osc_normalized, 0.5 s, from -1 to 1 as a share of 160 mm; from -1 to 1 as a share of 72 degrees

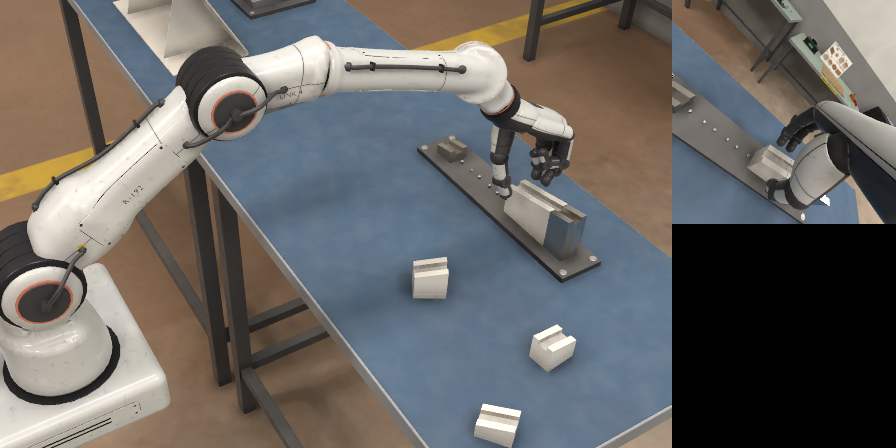R 888 -63 97, 0 -14 -99, 100 3 0, 60, tips 21 26 176, 34 107 178, 9 107 178, -14 57 93, -30 55 84. Base. Camera -10 -939 1050, 38 65 -66, 86 -51 0

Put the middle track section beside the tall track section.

[-0.569, -0.144, 0.101, 0.003, -0.001, 0.301, 0.12, 0.000, 0.000, 0.000, 0.000, 0.000, 0.000, 0.000, 0.000, 0.000, 0.000, 0.000, 0.000, 0.000, 0.000, 0.000, 0.000, 0.000, 0.000]
